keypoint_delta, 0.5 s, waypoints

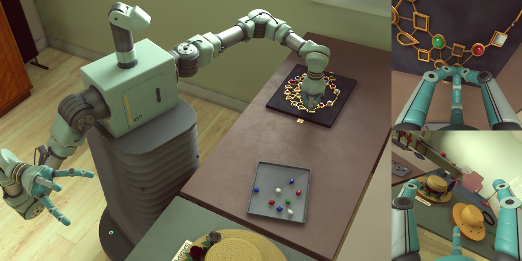R -390 929 765, 90 7 -44, -44 -5 -90, 142, tips 0 -82 147, 71 41 147, -71 41 147. L 396 1180 1383, 0 100 0, 97 0 24, 1, tips 0 9 146, 8 -4 147, -7 -4 147. Base. Camera 1222, -4 68 73, 100 6 0

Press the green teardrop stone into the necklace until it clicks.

R500500500501500500501500500 L500515498495501502504501504t500494497i491504495m508504495 B500500500
